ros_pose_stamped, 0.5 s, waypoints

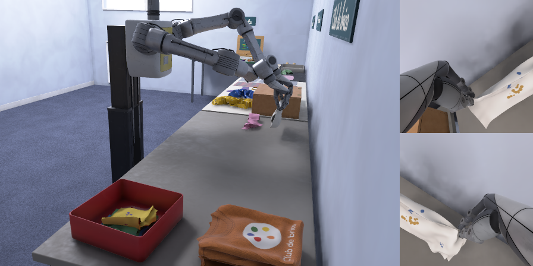R 739 40 168, 1 0 -100, 99 -14 1, 0, tips 17 43 135, 27 55 136, 2 53 136, -12 50 131. L 770 254 168, 1 0 -100, -99 14 -1, 0, tips 17 -42 135, 26 -53 135, 6 -53 135, -12 -51 131. Base. Camera 619 -1670 586, -17 93 -33, 98 19 3
right_pose: {position: {x: 0.7388, y: 0.0399, z: 0.1682}, orientation: {x: 0.755, y: 0.655, z: 0.006, w: 0.004}}
right_gripper: {position: 0.0000}
right_thumb: {thumb_x: 0.0172, thumb_y: 0.0433, thumb_z: 0.1351}
right_index: {index_x: 0.0268, index_y: 0.0550, index_z: 0.1356}
right_middle: {middle_x: 0.0020, middle_y: 0.0530, middle_z: 0.1358}
right_ring: {ring_x: -0.0116, ring_y: 0.0504, ring_z: 0.1309}
left_pose: {position: {x: 0.7703, y: 0.2544, z: 0.1681}, orientation: {x: -0.656, y: 0.755, z: -0.003, w: 0.004}}
left_gripper: {position: 0.0000}
left_thumb: {thumb_x: 0.0170, thumb_y: -0.0417, thumb_z: 0.1350}
left_index: {index_x: 0.0256, index_y: -0.0528, index_z: 0.1353}
left_middle: {middle_x: 0.0059, middle_y: -0.0530, middle_z: 0.1345}
left_ring: {ring_x: -0.0117, ring_y: -0.0515, ring_z: 0.1313}
base: {forward: 0.0000, left: 0.0000, turn_left: 0.000}

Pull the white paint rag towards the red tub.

right_pose: {position: {x: 0.7115, y: 0.0321, z: 0.2024}, orientation: {x: 0.738, y: 0.675, z: 0.004, w: 0.004}}
right_thumb: {thumb_x: 0.0216, thumb_y: 0.0793, thumb_z: 0.1178}
right_index: {index_x: 0.0204, index_y: 0.0371, index_z: 0.1269}
right_middle: {middle_x: 0.0050, middle_y: 0.0418, middle_z: 0.1295}
right_ring: {ring_x: -0.0115, ring_y: 0.0518, ring_z: 0.1313}
left_pose: {position: {x: 0.7326, y: 0.2480, z: 0.2020}, orientation: {x: -0.673, y: 0.740, z: -0.004, w: 0.003}}
left_thumb: {thumb_x: 0.0216, thumb_y: -0.0758, thumb_z: 0.1182}
left_index: {index_x: 0.0193, index_y: -0.0331, index_z: 0.1258}
left_middle: {middle_x: 0.0056, middle_y: -0.0454, middle_z: 0.1302}
base: {forward: 0.0001, left: 0.0002, turn_left: 0.000}
